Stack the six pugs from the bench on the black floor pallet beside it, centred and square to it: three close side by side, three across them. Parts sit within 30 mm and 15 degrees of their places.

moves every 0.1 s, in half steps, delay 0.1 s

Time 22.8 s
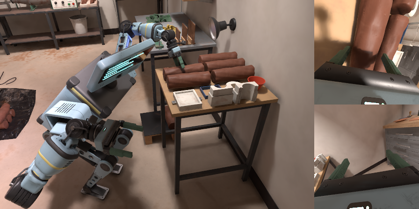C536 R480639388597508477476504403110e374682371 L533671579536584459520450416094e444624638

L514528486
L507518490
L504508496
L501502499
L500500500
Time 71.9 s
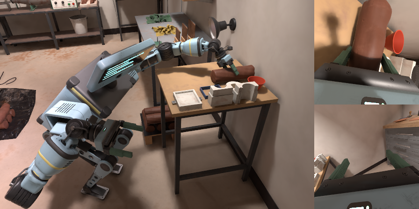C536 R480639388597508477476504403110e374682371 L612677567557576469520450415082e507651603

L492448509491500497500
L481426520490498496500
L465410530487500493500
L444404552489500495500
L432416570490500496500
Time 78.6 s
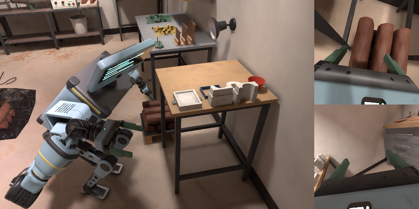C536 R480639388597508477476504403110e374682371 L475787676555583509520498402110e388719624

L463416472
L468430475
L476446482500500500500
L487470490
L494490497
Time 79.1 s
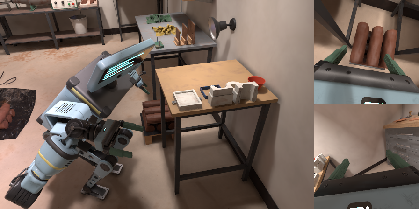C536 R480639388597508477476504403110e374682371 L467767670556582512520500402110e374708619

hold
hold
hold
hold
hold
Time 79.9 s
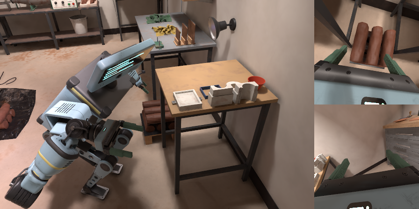C536 R480639388597508477476504403110e374682371 L466766670556582512520500402110e373707619

done
